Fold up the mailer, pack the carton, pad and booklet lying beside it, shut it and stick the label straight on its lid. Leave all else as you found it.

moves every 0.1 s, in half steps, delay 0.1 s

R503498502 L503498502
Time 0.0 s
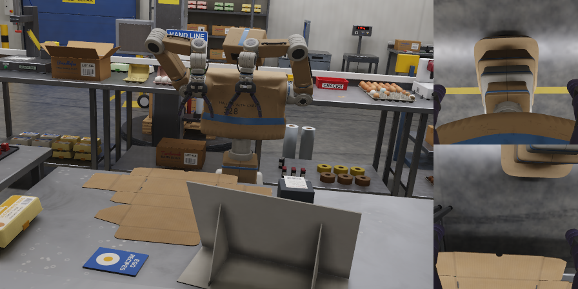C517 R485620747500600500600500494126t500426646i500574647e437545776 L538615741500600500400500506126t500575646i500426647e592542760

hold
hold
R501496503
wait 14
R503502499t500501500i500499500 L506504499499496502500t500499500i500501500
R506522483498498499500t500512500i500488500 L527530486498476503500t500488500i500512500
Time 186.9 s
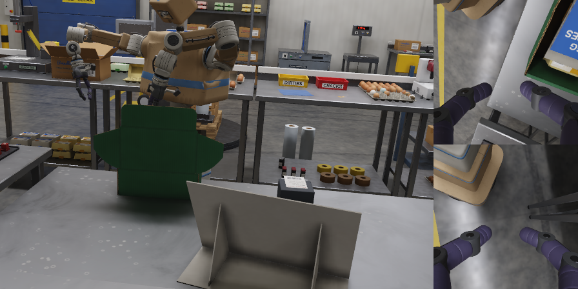C517 R351616786531592476471485406029t500477646i500523646e333547858 L442608678472594519526527407029t500524646i500478646e512528689

B513505526
B519508539
B525510551
B530512561
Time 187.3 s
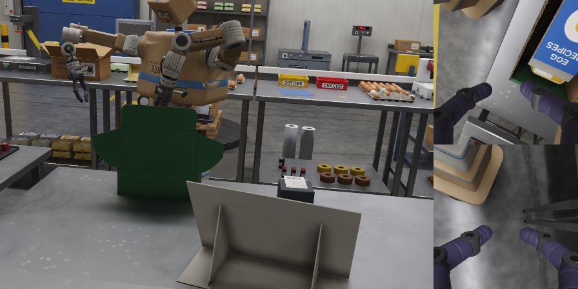C517 R351616770533592479480485403029t500477646i500523646e328546843 L452608670471594517534527410029t500524646i500478646e518528688

L504498500 B534514568
B536516573
B537516575
B536516575
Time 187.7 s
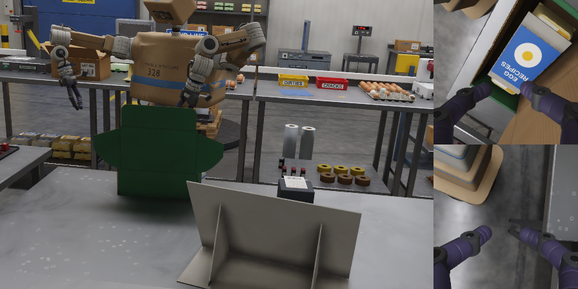C517 R356617737537592485497485401029t500477646i500523646e320546800 L473608656468594511550527418029t500524646i500478646e537528686

B536515573
B533514567
B528512557
B523510548
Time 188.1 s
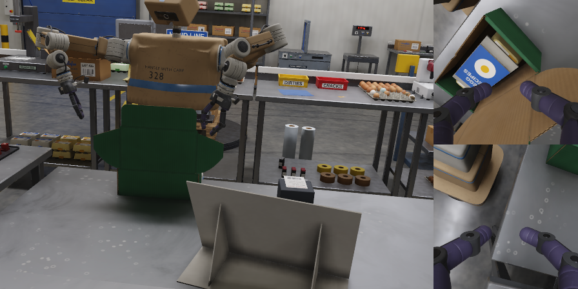C517 R371617696539592494520485403029t500477646i500523646e320546755 L503608645466594504568527432029t500524646i500478646e556528689

B517506534
B510504521
hold
hold
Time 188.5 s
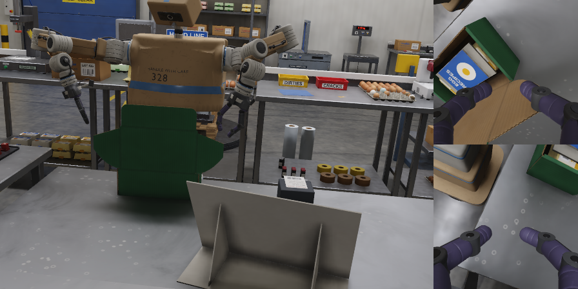C517 R380616682539592498529485405029t500477646i500523646e324547732 L516608643466594500574527438029t500524646i500478646e567528692

hold
hold
L501500498
hold
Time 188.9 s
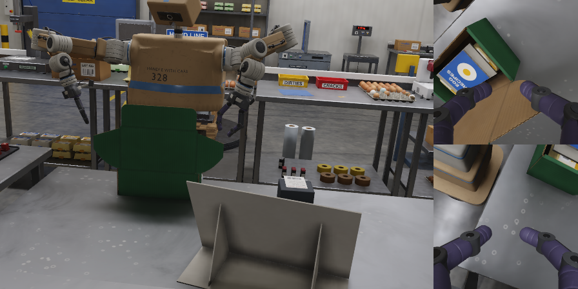C517 R379616683539592497529485405029t500477646i500523646e324547731 L515608643466594501573527438029t500524646i500478646e567528692

hold
hold
R520480472488472500500 L502492504496510502500
R538464441477442500500 L505488503492520505500
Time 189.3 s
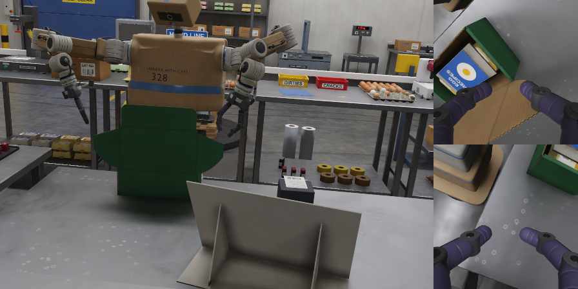C517 R380616682540592497531484406029t500477646i500523646e324547731 L515608643466594501573527437029t500524646i500478646e566528692

R542466427472432499500 L507486500490522505500
R535472428469432500500 L507484500490522505500e508506502
R527478432468432499500 L505484503490524505500
R525478436466432498500e546476448 L505484503491524506500
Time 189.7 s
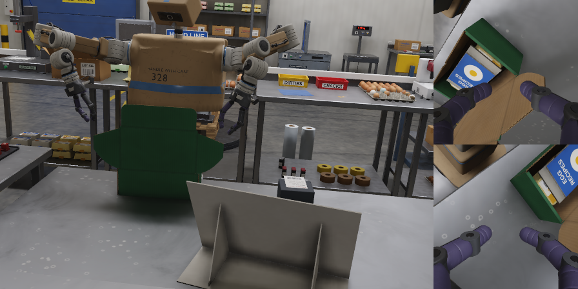C517 R387610667541591499570468437029t500477646i500523646e333541718 L516605643462593500560524424029t500524646i500478646e568528693

R524480437466432498500e548474452 L503486499492524505500
R521480443468434499500e551474456 L500490493491522504500
R520482444465432500500 L497494489490522505500
R520482449465432500500 L497494486490522505500
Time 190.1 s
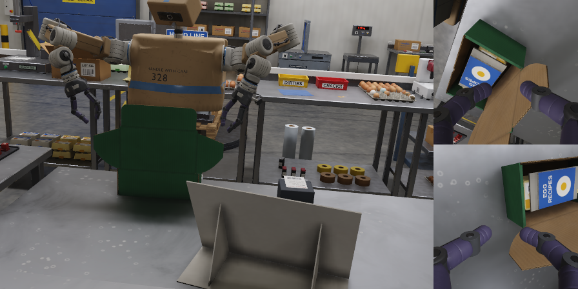C517 R392606653543590499589457487029t500477646i500523646e343536708 L516603641459591501545521413029t500524646i500478646e569528694

R520484452466432498500 L495494485490524505500
R517486457466434498500 L495494485490522505500
R515486460463432499500 L495494485490522505500e482510484
R515488464465434500500 L496494483491522504500e478512482
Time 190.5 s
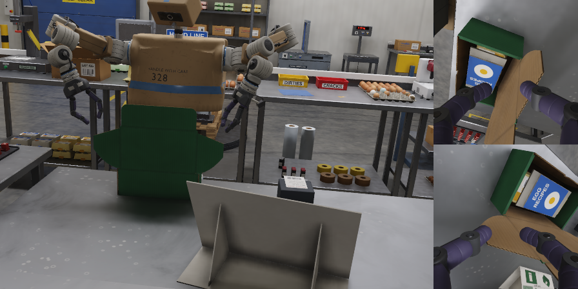C517 R396603642545589499581459543029t500477646i500523646e353532701 L515603638456590501529516406029t500524646i500478646e567528692

R514490469466434498500 L494496480488522504500
R513490471464436497500 L493494477488522504500
R510492476462436498500 L493494477490522505500
R509494482463436499500 L493494477490522505500
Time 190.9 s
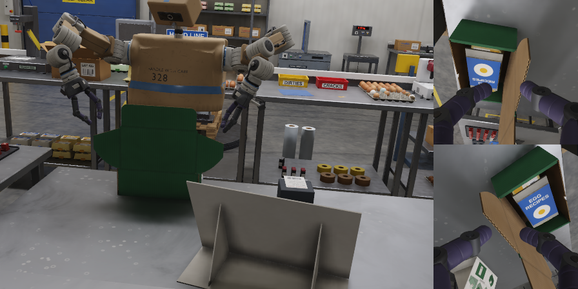C517 R399601635548588499549475584029t500477646i500523646e362530697 L514602632453588502512509401029t500524646i500478646e563529689

R509496485463434499500 L491496476487522506500
R509498489464440497500e520514486 L493496477488520504500
R505500496478462498500 L497496486493512503500
hold
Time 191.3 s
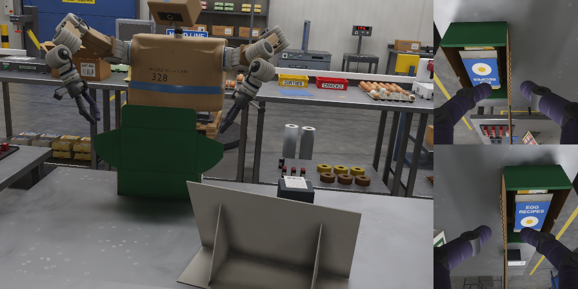C517 R401601631550587499506498600029t500477646i500523646e365531695 L513602627450587503497501400029t500524646i500478646e557530686

R500498504498498499500
hold
hold
L500498504
hold
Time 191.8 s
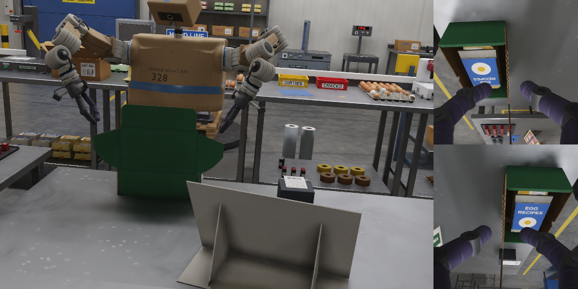C517 R401601631550587499504500600029t500477646i500523646e365531694 L513601627450587503496501400029t500524646i500478646e556531686

R501498506
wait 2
R500498504
hold
R510512504 L492512505
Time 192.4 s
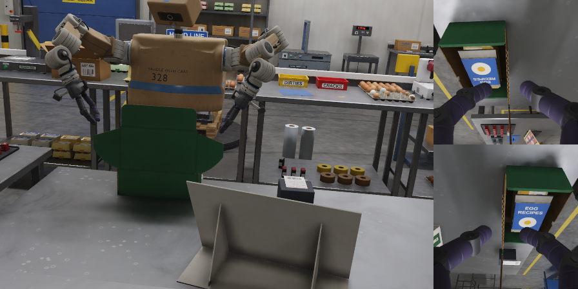C517 R401601631550587499504500600029t500477646i500523646e365531695 L513601627450587502496501400029t500524646i500478646e556531686

R525536501 L480538506
R533550499 L472552507
R534552502 L474552505500498500500
R528542503 L476542504
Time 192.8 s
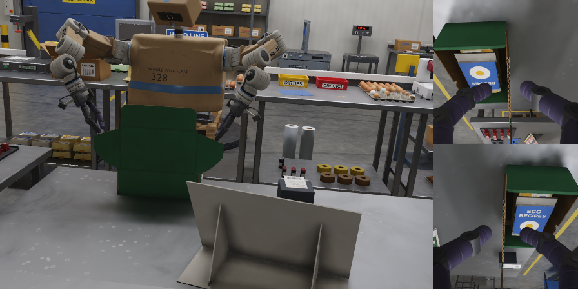C517 R407610630550587499504499600029t500477646i500523646e366535693 L508610627450587503496501400029t500524646i500478646e556534684

R521534504 L480532506
R515522502 L484522507
R507508504
hold
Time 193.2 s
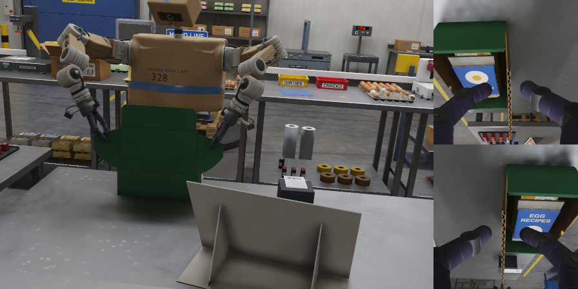C517 R411617630550587499504499600029t500477646i500523646e368540691 L505617627450587502497501400029t500524646i500478646e555539682

L501496503
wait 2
Rt500504500i500496500 Lt500495500i500504500
hold
Rt500504500i500496500 Lt500495500i500505500
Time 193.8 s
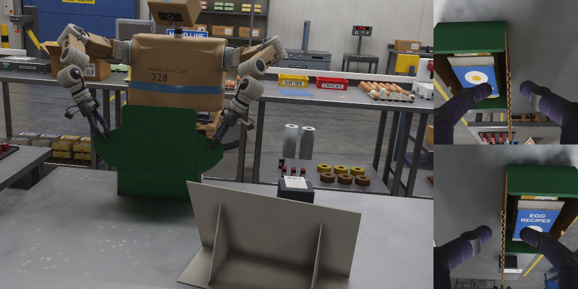C517 R411617630550587499504500600029t500477646i500523646e368540691 L505617627450587502497501400029t500523646i500478646e555539682

Rt500504500i500495500 Lt500495500i500505500
Rt500504500 Lt500495500i500504500
Rt500504500i500496500 Lt500495500i500505500
Rt500504500i500495500 Lt500495500i500505500
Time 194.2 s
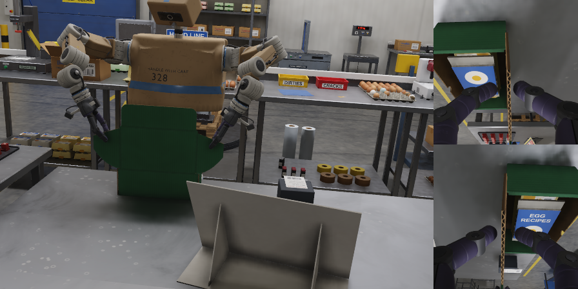C517 R411617630550587499504500600017t500483646i500517646e368540691 L505617627450587502497501400015t500516646i500484646e555539682

Rt500504500 Lt500495500i500505500
Rt500504500i500495500 Lt500495500i500505500
Rt500504500i500495500 Lt500494500i500505500
Rt500504500i500495500 Lt500499500i500505500
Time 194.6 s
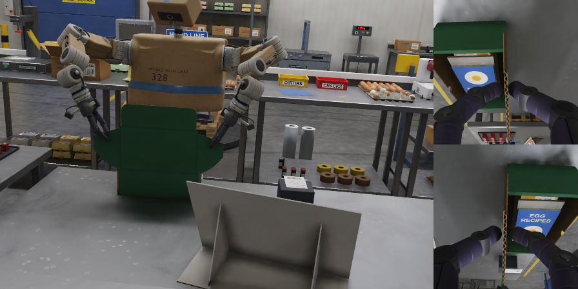C517 R411617630550587499504500600009t500487646i500513646e368540691 L505617627450587502497501400005t500511646i500489646e555539682

Rt500504500i500495500 Li500502500
Rt500504500i500499500 Lt500495497i500506497
Rt500501499i500496498 Lt500490495i500511494
Rt500505497i500490495 Lt500487494i500515492
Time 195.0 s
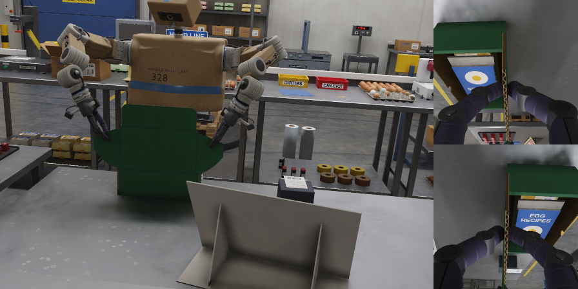C517 R411616630550587499504500600000t500492646i500509647e368540691 L505617627450587502497501400000t500508646i500492646e555539682

Rt500508495i500484492
R500498504500502500500t500509495i500484492 L501496506500498500500t500489495
R500498512500516500500t500509496i500485493 L500498512500484500500
R502498520500530500500 L499496521498470499500
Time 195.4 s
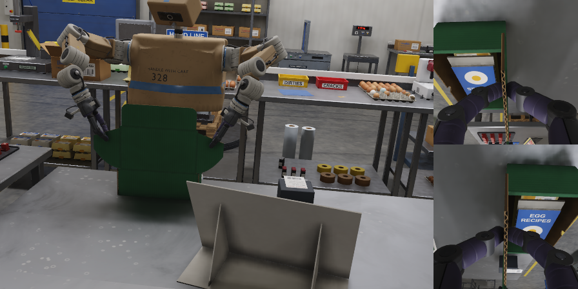C517 R411617630550587498505499600000t500493645i500507646e367540691 L505617627450587501499501400000t500507646i500493646e555539682

R505496526500538500500 L498496527498462499500
R505496526500538500500 L496496526500460500500
R507496523500538500500 L493496524502462501500
R511496521500538500500 L491496523499462502500
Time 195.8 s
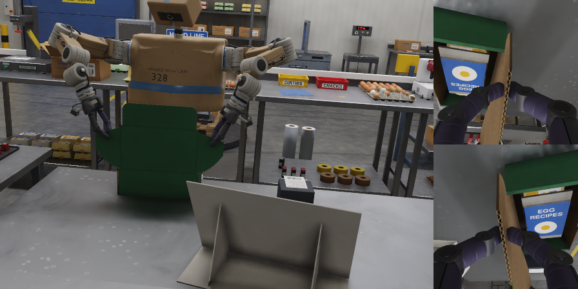C517 R411617635547587484532500595000t500492645i500507646e356540696 L505617631452587487527500404000t500507646i500493646e566540687

R514496520500538500500 L488494523499462502500
R517494522498538499500 L484494523500462500500
R518494520498538499500 L483494520500462500500e494492499
R521496520501538498500i500488494 L480494521499462502500
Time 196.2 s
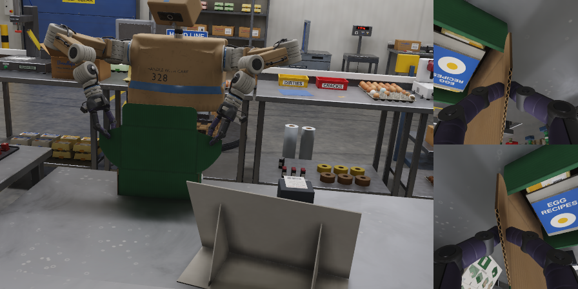C517 R413617638541587473555500584000t500491646i500506646e350540700 L503617635457587476550500413000t500507646i500493646e572541690

R521496520501536498500 L480496521499464502500
R522496518498538499500e518490490 L480496518499462502500
R520498517500538500500 L480496518500462500500
R523498516500538500500 L480498518500462500500
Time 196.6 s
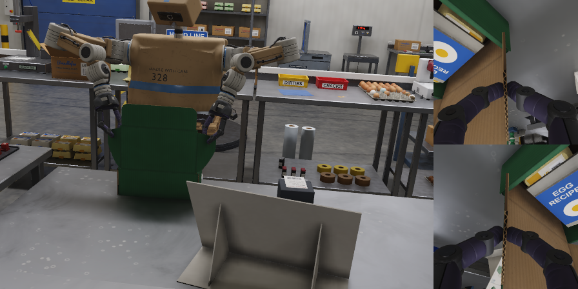C517 R416617641531586460579500562000t500491646i500506646e351539699 L500617638467587462575500434000t500507646i500493646e570539690

R523498516500538500500 L478498517500462500500
R523500516498538499500 L478498517500462500500
R524500515498538499500 L478500517497462501500
R524502515500536500500 L476500516497462501500
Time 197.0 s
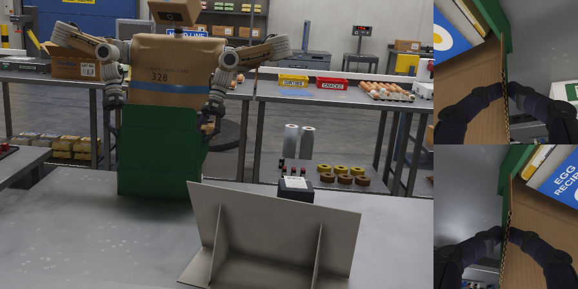C517 R420617644519586452593500537000t500491646i500506646e358537696 L496617641478586454590500457000t500507646i500493646e562537686

R524502515499538502500 L476502516497462501500
R525506517497538501500e577488477 L477504519497462501500e417486482
R524514529493536500500e581492479 L479512527494464501500e412490486
R521522539490532501500e585494484 L481522538490468501500e405492491
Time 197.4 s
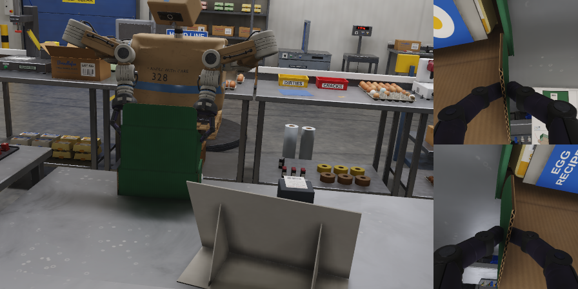C517 R424618646505585447599500510000t500491646i500506646e372535691 L492618644491585448599500483000t500507646i500493646e548534682

R517534545487522499500e581500486 L487532544486478501500e403492497
R510544548484510499500e581504491 L495542546484490499500e403496501
R504552547485502502500e583514490 L501550545484498499500e404514504
R502558543485498502500e590526494 L504554540484502499500e397528507
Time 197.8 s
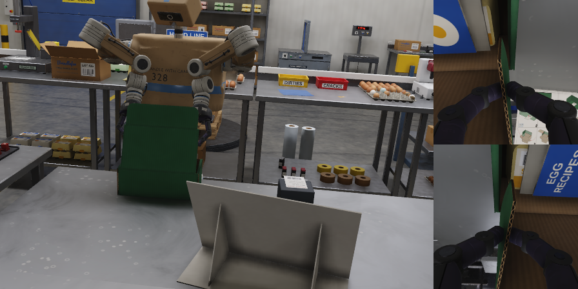C517 R426625655499578438600500497000t500492645i500506646e389534688 L491625653497579438600500496000t500507646i500493646e528532681

R500560535485498502500e594540497 L503556533484502499500e399548508
R499558528486496503500e587554500 L503554525485504498500e408564512
R501538517492496502500 L499534516489504498500
L500512507
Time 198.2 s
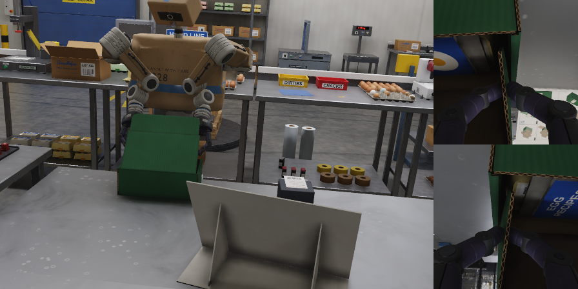C517 R426636661499571430600500500000t500491645i500506645e408541688 L491637659496571430600500494000t500507646i500493646e507541682

hold
R500502504t500511495i500489495
hold
hold
R499484497505500503500t500508496i500491496 L499482497506500499500t500492497i500510496
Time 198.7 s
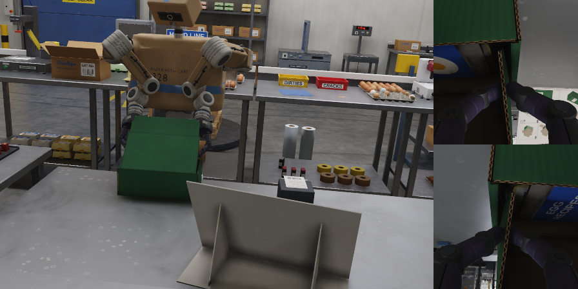C517 R426637661500571429600500500000t500492645i500506646e410543688 L491637659496571429600499494000t500507646i500493646e504544683

R499466490511500502500t500503499i500497499 L499464490510500499500t500497499i500503499
R499456483513500501500t500499500i500501500 L499454483512500500500t500501500i500499500
R500452481513498501500t500497500i500503500 L500452481512502500500t500503500i500497500
R500444496510496499500t500495500i500505500 L500448493512504500500t500505500i500495500
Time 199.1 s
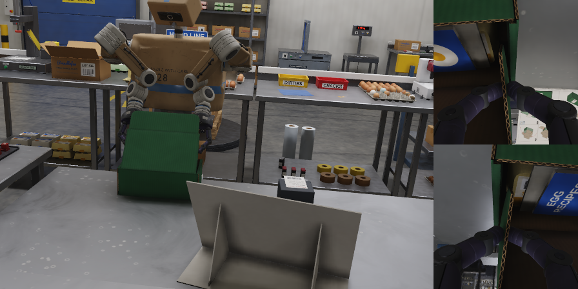C517 R426632659499575434600501499000t500490646i500507646e402536688 L491632657497574433600499494000t500508646i500492646e513536682

R499438513508498498500t500490499i500511500 L500442507510504499500t500517499i500483500
R488432530512498491500t500491499 L503430525506504499500t500526498i500472500
R475434536520500479500i500507501e382444540 L505422534507506497500t500529498i500474500
R458444526531502465500t500499501i500504501e319472558 L505408522512518491500t500517500i500482500
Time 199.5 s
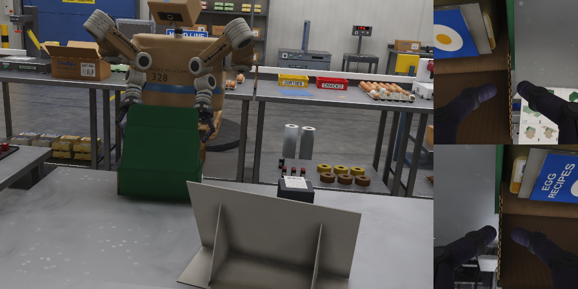C517 R425619661502580440600498501018t500480645i500515646e390524692 L492620657495579439600499491031t500525646i500478646e524524685

R450460512540502454500t500502501e289522572 L504398505518532485500t500505500
R451466500547504447500e304554582 L502394501520548482500t500499501
R455466496551506444500e361562574 L496398507520560482500
R463466491553506444500e408558554 L491410511518568483500
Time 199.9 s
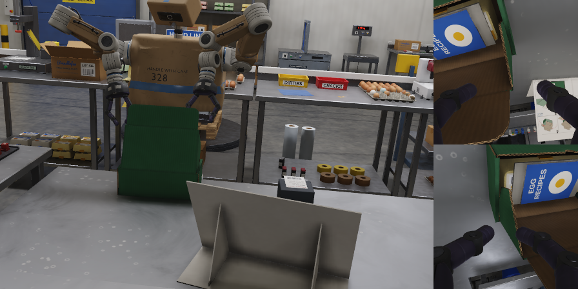C517 R417610664527589463595469495022t500480646i500519647e351525706 L492600660490586449595492469064t500541646i500461646e544511694

R470470488554508446500e454546526 L485428512511572486500
R477474484556508450500e486540496 L482448510507572488500
R486476480560506452500 L481462507504572490500
R499478476561502455500 L479476504500570493500e509504501
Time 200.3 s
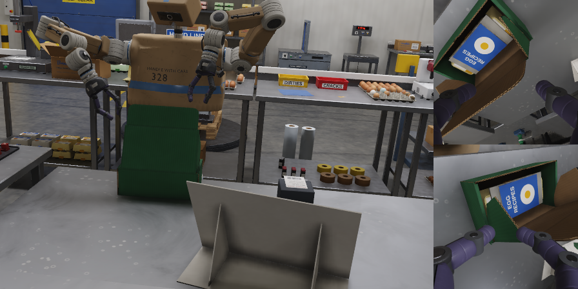C517 R411603662561579495575441471022t500480646i500519647e338535713 L489584663479592466565488425064t500541646i500460646e555507701

R508478472562500453500 L477486500497574493500e503506495
R518482471561496455500 L477496495495572497500e498510487
R526486469559492457500 L479502492492570498500
R524492480542492470500 L487502494494550499500
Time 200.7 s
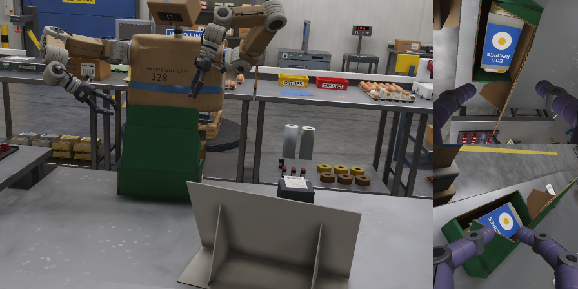C517 R411598656583551525555439443022t500480646i500519647e347545701 L483581663468593479519485403064t500540646i500460646e556508701

R514498497517496487500
R506498509504500498500
hold
R502498504 L501498503499500502500
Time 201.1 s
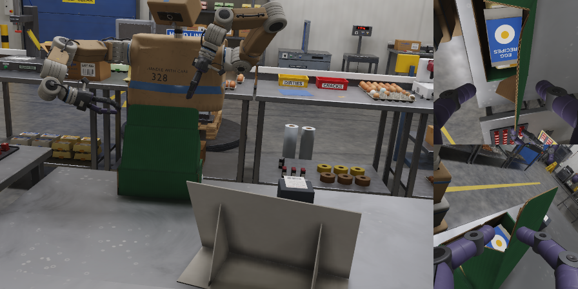C517 R414597654587533536549443434022t500480646i500519647e356552694 L481582662465592484497482402064t500540646i500460646e556509699

hold
R506498501
R526498504500502500500 L502498501
R550498507
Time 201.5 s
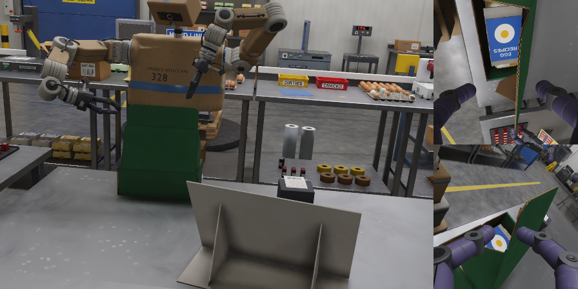C517 R415597654587534536549444434022t500480646i500519647e356552694 L481582662464592484497482402064t500540646i500460646e556510699

R556498508497502501500
R552498504497502501500
R541496502493502500500
R534496502483502501500
